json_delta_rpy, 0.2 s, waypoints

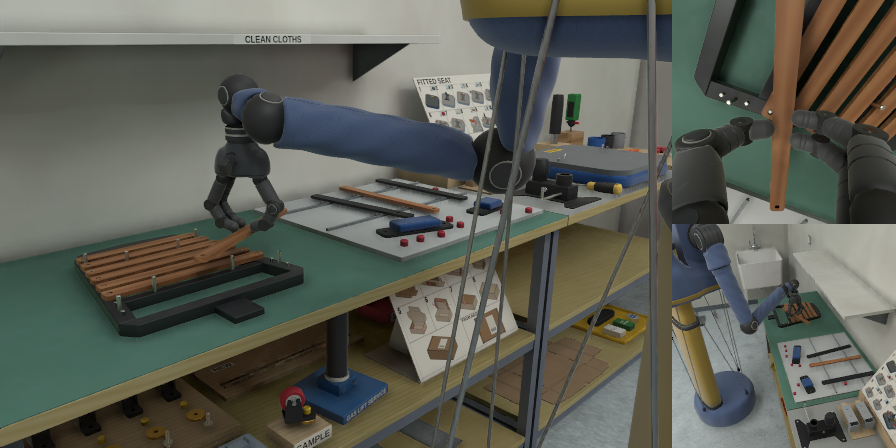R 628 -308 838, 0 -1 -100, 100 -4 0, 18, tips 0 -23 159, 15 18 160, -15 18 160. Base. Camera 82 763 1199, 30 -91 -28, -95 -32 0

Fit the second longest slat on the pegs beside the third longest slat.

{"arm": {"position": {"x": 6.3, "y": 53.6, "z": 0.5}, "rotation": {"roll": 0.8, "pitch": 0.1, "yaw": -9.5}, "grip": 0.02, "thumb": {"thumb_x": 0.0, "thumb_y": 4.4, "thumb_z": -2.4}, "index": {"index_x": 0.0, "index_y": -3.8, "index_z": -1.6}, "middle": {"middle_x": 0.0, "middle_y": -3.8, "middle_z": -1.6}}}
